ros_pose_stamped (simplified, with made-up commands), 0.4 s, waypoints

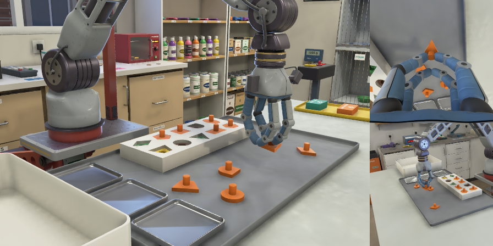R 911 72 83, 1 0 -100, 97 -25 1, 9, tips 18 -12 146, 18 13 146, -18 6 144, -18 -6 144. Base. Camera 1270 -583 318, -64 72 -27, 74 67 1
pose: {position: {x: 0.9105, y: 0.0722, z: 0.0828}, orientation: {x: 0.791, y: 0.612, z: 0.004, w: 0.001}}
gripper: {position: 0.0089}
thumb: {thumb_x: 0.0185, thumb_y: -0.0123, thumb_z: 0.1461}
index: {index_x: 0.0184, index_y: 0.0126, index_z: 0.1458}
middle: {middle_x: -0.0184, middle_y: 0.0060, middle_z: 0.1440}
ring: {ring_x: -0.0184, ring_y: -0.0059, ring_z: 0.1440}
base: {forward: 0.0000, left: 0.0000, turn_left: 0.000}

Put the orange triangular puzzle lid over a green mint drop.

pose: {position: {x: 0.8364, y: 0.0711, z: 0.0943}, orientation: {x: 0.657, y: 0.754, z: 0.001, w: 0.001}}
gripper: {position: 0.0000}
thumb: {thumb_x: 0.0185, thumb_y: -0.0036, thumb_z: 0.1430}
index: {index_x: 0.0184, index_y: 0.0010, index_z: 0.1410}
middle: {middle_x: -0.0184, middle_y: -0.0012, middle_z: 0.1405}
ring: {ring_x: -0.0184, ring_y: 0.0013, ring_z: 0.1404}
base: {forward: 0.0000, left: -0.0002, turn_left: 0.000}
